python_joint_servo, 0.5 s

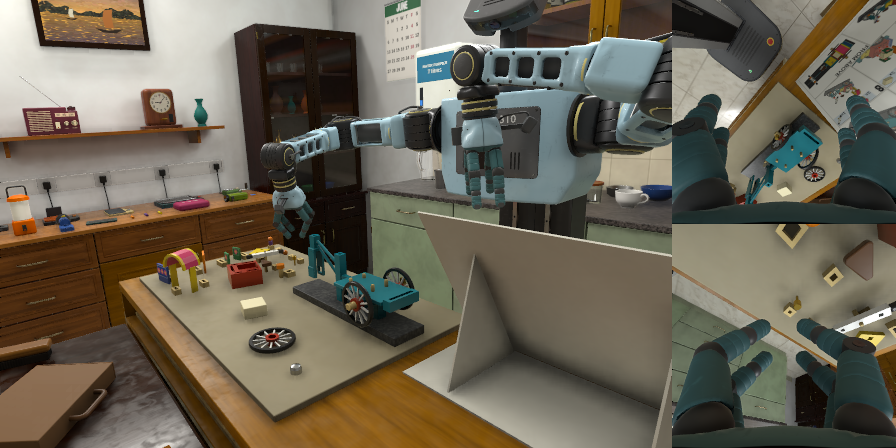R joints 83 88 -90 109 -96 101 -107, 343 -458 118, -27 -16 -95, 63 -78 -5, 23, tips 18 -20 131, 19 20 131, -19 20 131, -19 -20 131. L joints 102 36 -77 130 -66 101 136, 286 85 262, -5 5 -100, 78 63 0, 112, tips 19 66 131, 19 -66 131, -19 -66 131, -19 66 131. Torso joints 712. Base. Camera 969 525 404, -60 -77 -23, -78 62 -6
right.servo_j([1.445, 1.527, -1.570, 1.910, -1.669, 1.769, -1.874])
right.gripper.move(0.023)
right.move_thumb(0.018, -0.020, 0.131)
right.move_index(0.019, 0.020, 0.131)
right.move_middle(-0.019, 0.020, 0.131)
right.move_ring(-0.019, -0.020, 0.131)
left.servo_j([1.784, 0.632, -1.344, 2.267, -1.158, 1.769, 2.376])
left.gripper.move(0.112)
left.move_thumb(0.019, 0.066, 0.131)
left.move_index(0.019, -0.066, 0.131)
left.move_middle(-0.019, -0.066, 0.131)
left.move_ring(-0.019, 0.066, 0.131)
torso.move(0.712)
base.move(0.000, 0.000, 0.000)

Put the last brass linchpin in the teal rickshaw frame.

right.servo_j([1.371, 1.486, -1.616, 1.800, -1.717, 1.717, -1.751])
left.servo_j([1.784, 0.632, -1.344, 2.268, -1.157, 1.769, 2.376])
